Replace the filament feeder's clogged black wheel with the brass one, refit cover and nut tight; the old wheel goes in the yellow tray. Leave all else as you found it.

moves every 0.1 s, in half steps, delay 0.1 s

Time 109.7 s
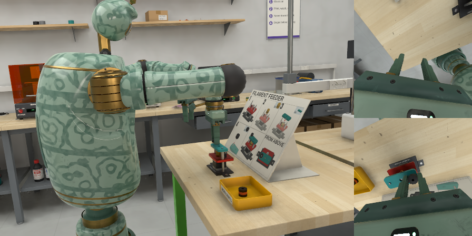C511 R531579528500600500496500600024e533515455 L511567580501600500453500412046e457507631

R497498499500610500500
R497498499500610500500
R497498499500608500500
R497498499500608500500
R497498499500608500500
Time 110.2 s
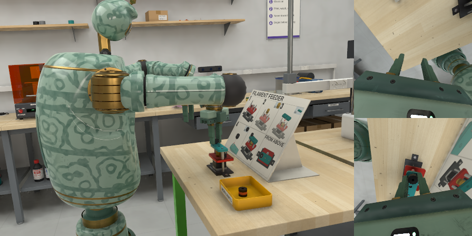C511 R531579528499600500584500554024e533522455 L511567580501600500453500412046e457507631

R497498499500602500512
R497498499500564500500
hold
hold
hold
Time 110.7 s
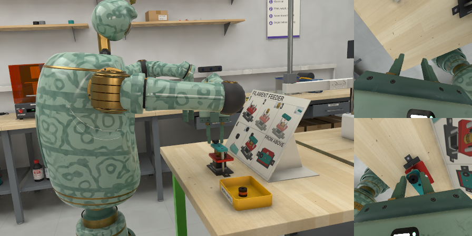C511 R531579528499600500599501488036e533526455 L510566580501600500453500412046e457507631

hold
hold
R498500501500454500500
R500500500500410500500
R499498498500392500500
R499498498500390500500
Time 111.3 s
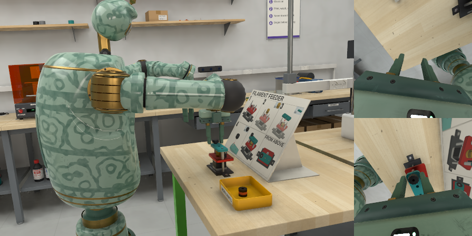C511 R531579528499600500598501521036e533524455 L510567580501600500453500412046e457507631

R500498500500392500500
R500498500500392500500
R499498498500390500500
R499498498500390500500
R500498500500392500500
